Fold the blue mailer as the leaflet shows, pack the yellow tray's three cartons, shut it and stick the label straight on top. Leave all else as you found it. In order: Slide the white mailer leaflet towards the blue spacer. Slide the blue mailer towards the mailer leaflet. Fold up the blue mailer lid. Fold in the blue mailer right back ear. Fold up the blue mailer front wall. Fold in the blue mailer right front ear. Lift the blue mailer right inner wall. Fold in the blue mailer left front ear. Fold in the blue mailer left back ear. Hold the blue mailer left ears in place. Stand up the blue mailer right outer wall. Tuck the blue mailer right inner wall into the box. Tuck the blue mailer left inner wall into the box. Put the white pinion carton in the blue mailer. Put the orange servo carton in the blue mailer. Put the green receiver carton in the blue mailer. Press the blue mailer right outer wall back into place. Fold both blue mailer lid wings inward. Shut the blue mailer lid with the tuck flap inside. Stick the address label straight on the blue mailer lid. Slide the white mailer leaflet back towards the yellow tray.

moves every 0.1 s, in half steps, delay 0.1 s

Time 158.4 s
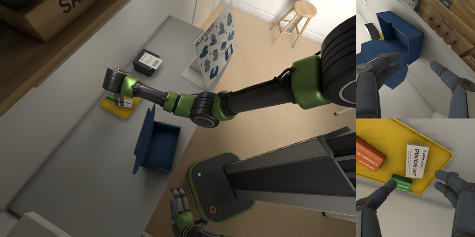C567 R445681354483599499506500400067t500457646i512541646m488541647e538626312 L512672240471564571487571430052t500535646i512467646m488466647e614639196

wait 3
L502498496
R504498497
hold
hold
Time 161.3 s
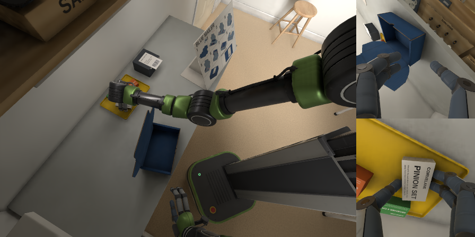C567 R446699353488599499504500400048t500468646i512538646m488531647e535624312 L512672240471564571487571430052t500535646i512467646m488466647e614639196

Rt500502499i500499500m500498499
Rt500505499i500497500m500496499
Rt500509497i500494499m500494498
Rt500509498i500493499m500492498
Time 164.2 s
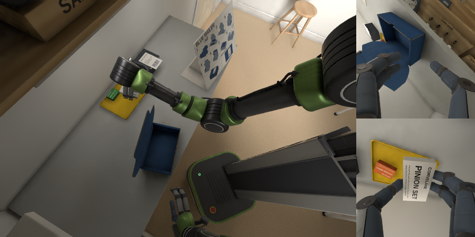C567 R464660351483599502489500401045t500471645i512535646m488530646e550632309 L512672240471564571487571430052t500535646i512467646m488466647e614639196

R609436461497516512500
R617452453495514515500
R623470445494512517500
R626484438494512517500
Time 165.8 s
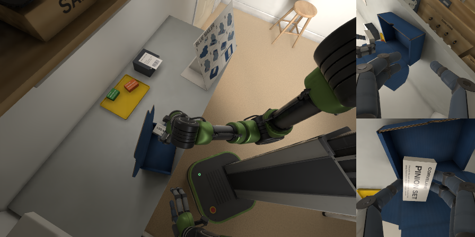C567 R500669300468595501478494403044t500471645i512535646m488530646e595639300 L512672240471564571487571430052t500535646i512467646m488466647e614639196

R474576406501490487500
R478584434502488481500
R482592463503486475500
R485596484502486472500
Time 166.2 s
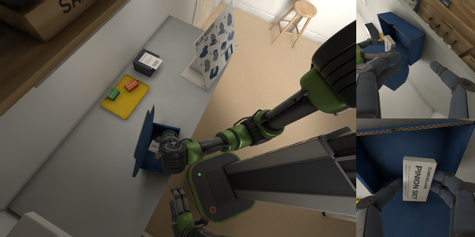C567 R496682287476597501484497401044t500471645i512535646m488530646e587639299 L512672240471564571487571430052t500535646i512467646m488466647e614639196

R489588495502488477500
R493578501501490483500
R497564501501494489500
R500552500
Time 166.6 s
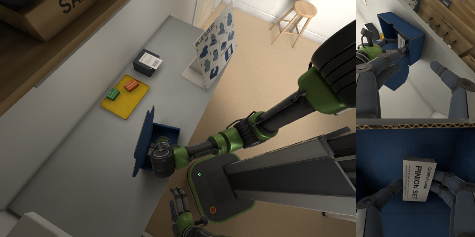C567 R494695287487599501489500401044t500471645i512535646m488530646e581639297 L512672240471564571487571430052t500535646i512467646m488466647e614639196

R503534499
R503520499
hold
hold
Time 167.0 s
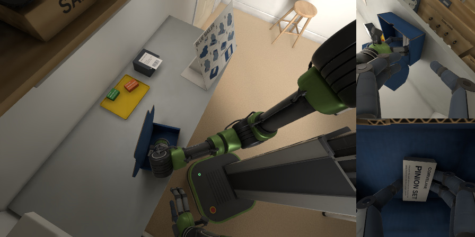C567 R494699286488599501490500401044t500471645i512535646m488530646e581639297 L512672240471564571487571430052t500535646i512467646m488466647e614639196

hold
Rt500506499i500496500m500493499
Rt500502500i500499500m500498500
R502498501t500499500i500501500m500501500
Rt500498500i500502500m500502500
Rt500497500i500504500m500504500
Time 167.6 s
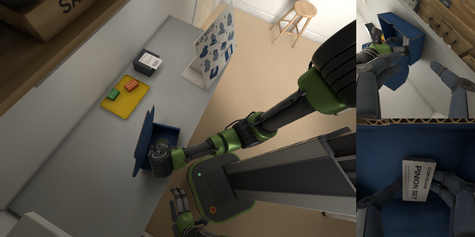C567 R494699287488599501490500401048t500469645i512536646m488532647e581639297 L512672240471564571487571430052t500535646i512467646m488466647e614639196

Rt500496500i500505500m500504500
Rt500491500i500509500m500508500
Ri500507500
hold
Ri500500501
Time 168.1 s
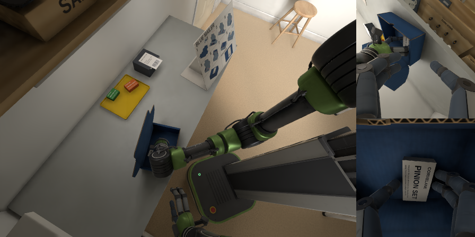C567 R494699287488599501490500401062t500462645i512543646m488538647e581639297 L512672240471564571487571430052t500535646i512467646m488466647e614639196

R502496501i500497501
R503480504i500496500
R505460504499500502500i500496500
R510430502499506513500
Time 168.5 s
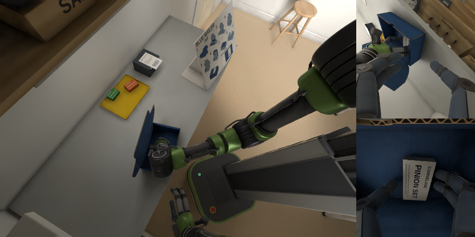C567 R495697287488599501490500401064t500460645i512541646m488540647e581639297 L512672240471564571487571430052t500535646i512467646m488466647e614639196

R513408501497512525500
R516396512497512530500
R514394531495510529500
R511404565496500518500
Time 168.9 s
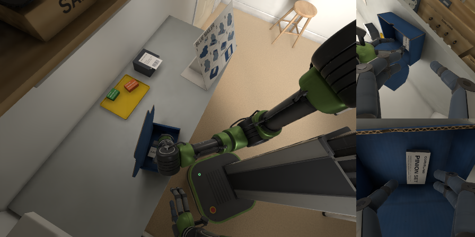C567 R496685288477597501485497401063t500460645i512540647m488540647e586639298 L512672240471564571487571430052t500535646i512467646m488466647e614639196

R506414596497490507500
R502420618497484501500
R500422628498480499500
R502424631499480497500
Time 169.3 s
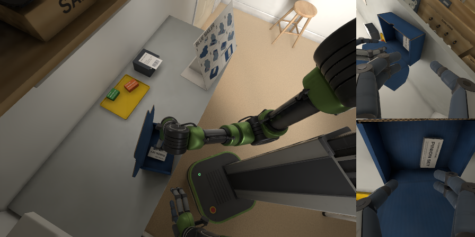C567 R496671301472596497490493401063t500460645i512540647m488540647e592639299 L512672240471564571487571430052t500535646i512467646m488466647e614639196

R504424632499480497500
R502424631500480496500
R500428631502480496500
R491440628502480496500
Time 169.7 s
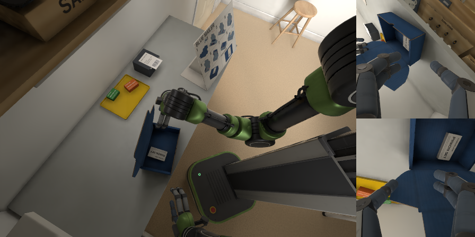C567 R496658324475596492502492400063t500460645i512540647m488540647e588639297 L512672240471564571487571430052t500535646i512467646m488466647e614639196

R483454625502478496500
R471474619504474497500
R459494611506468496500
R444518604511462496500
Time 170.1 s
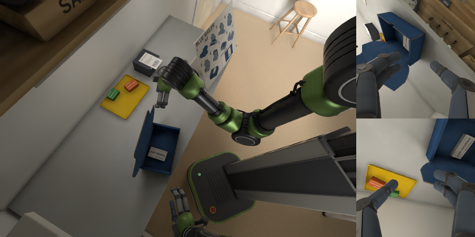C567 R492653343478597489515492401063t500460645i512540647m488540647e577639301 L512672240471564571487571430052t500535646i512467646m488466647e614639196

R432538598512458497500
R420554595513456495500
R413564592513456495500
R406570586513456495500
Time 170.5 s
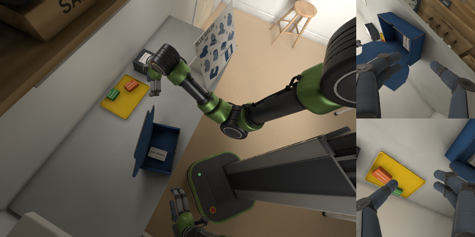C567 R481660358484598491537497407063t500460645i512540647m488540647e566637308 L512672240471564571487571430052t500535646i512467646m488466647e614639196

R403572585511456494500
R402572582511454494500
R400572581510454494500
R399572579508454493500
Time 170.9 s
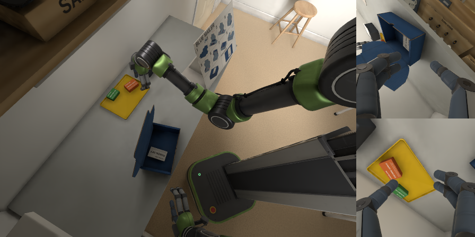C567 R465672371490599493558500419063t500460645i512540647m488540647e554632317 L512672240471564571487571430052t500535646i512467646m488466647e614639196

R403568574508458493500
R431550554507470494500
hold
R485510508503492499500
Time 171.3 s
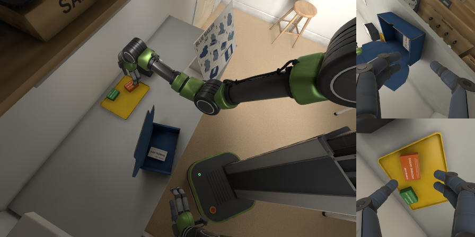C567 R454681381495600494572499430063t500460645i512540647m488540647e543625325 L512672240471564571487571430052t500535646i512467646m488466647e614639196

hold
hold
hold
R501528498
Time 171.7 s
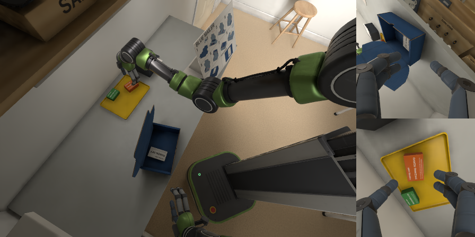C567 R453681382495600495573500432063t500460645i512540647m488540647e541624326 L512672240471564571487571430052t500535646i512467646m488466647e614639195

R501556498
R503574499
R503574499
R503566499
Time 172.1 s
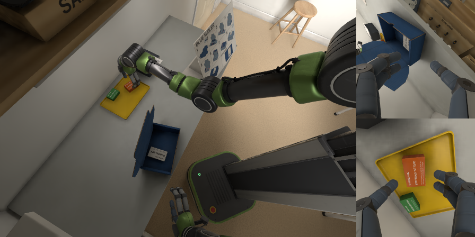C567 R452689382496600495573499432063t500460645i512540647m488540647e540623326 L512672240471564571487571430052t500535646i512467646m488466647e614639195

R503558499
R504540497
R504522497
hold
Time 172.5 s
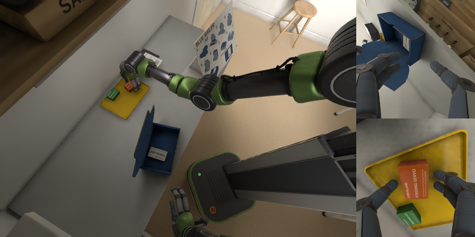C567 R452698382496600495573499432063t500460645i512540647m488540647e539622327 L512672240471564571487571430052t500535646i512467646m488466647e614639195

hold
hold
R503498499t500504500i500496500m500496500
Rt500505500i500495500m500495500
Rt500505500i500495500m500495500
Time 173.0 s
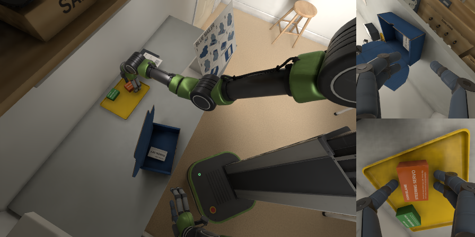C567 R452699382496600495573500432058t500462645i512537647m488537647e539622327 L512672240471564571487571430052t500535646i512467646m488466647e614639195

Rt500505500i500495500m500495500
Rt500505500i500495500m500495500
Rt500505500i500495500m500495500
Rt500505500i500495500m500495500
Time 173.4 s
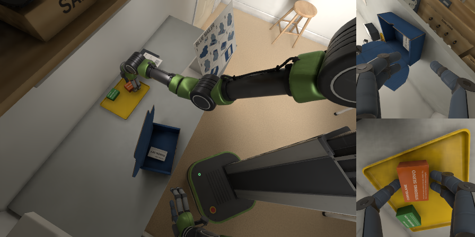C567 R452699382496600495573500432049t500467645i512533647m488533647e539622327 L512672240471564571487571430052t500535646i512467646m488466647e614639195

Rt500505500i500495500m500495500
Rt500505500i500495500m500495500
Rt500501500i500499500m500499500
Rt500504499i500497499m500497499
Rt500508498i500494499m500494499
Rt500509497i500493498m500493498
Rt500509497i500492498m500493498
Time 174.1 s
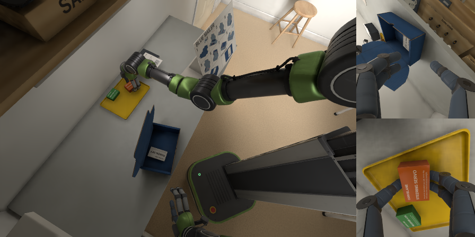C567 R452699382496600495573500432041t500471645i512529647m488529647e539622327 L512672240471564571487571430052t500535646i512467646m488466647e614639195

Rt500509498m500493498
hold
hold
hold
